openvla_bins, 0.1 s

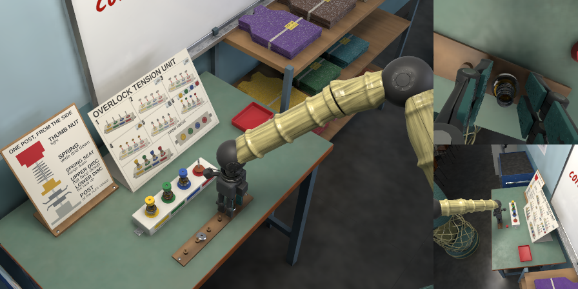R 42 183 1514, 0 66 75, 58 -61 54, 42. Camera 1291, -1 -67 -75

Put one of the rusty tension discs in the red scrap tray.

128 125 124 128 129 129 96
